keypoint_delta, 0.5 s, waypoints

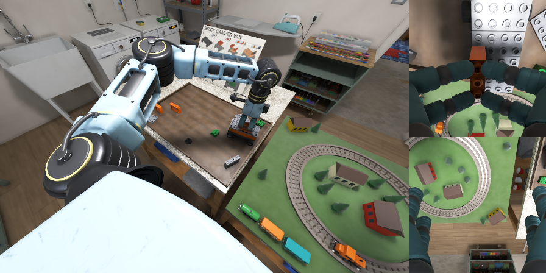R 444 106 194, 0 100 0, -76 0 65, 112, tips 19 -66 131, 19 66 131, -19 66 131, -19 -66 131. L 173 425 379, -1 100 -1, 46 1 89, 6, tips 19 11 108, 19 -11 108, -19 -11 108, -19 11 108. Base. Head 40 53. Camera 1406, 0 80 60, 100 0 0

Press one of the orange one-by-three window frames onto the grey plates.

R500500500500500501500500501i500500500m500500500 L501507501497500493502500503t500496496i500509494m500508494r500492494 B499500500
